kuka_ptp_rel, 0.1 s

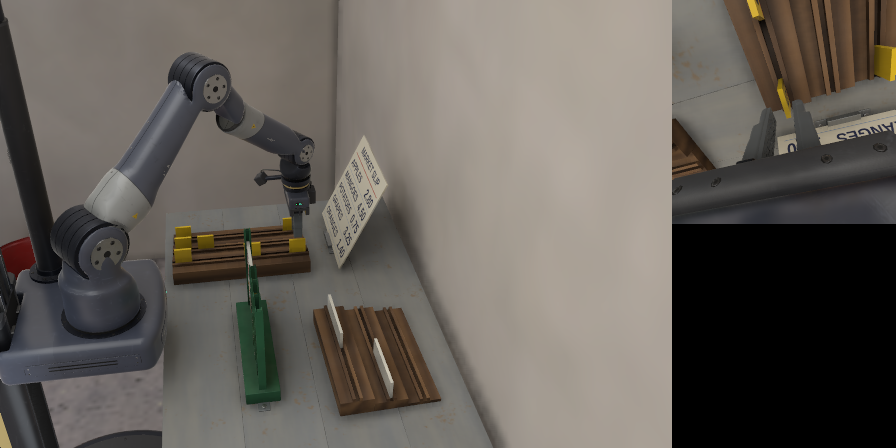R joints -35 54 74 0 52 35, 489 301 111, 1 0 -100, -1 100 0, 22. Torso joints 533. Base. Camera 295 -1202 1135, 16 82 -55, 98 -18 2

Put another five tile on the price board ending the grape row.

PTP_REL {A1 0.01, A2 0.87, A3 0.01, A4 -0.01, A5 -0.88, A6 0.01}
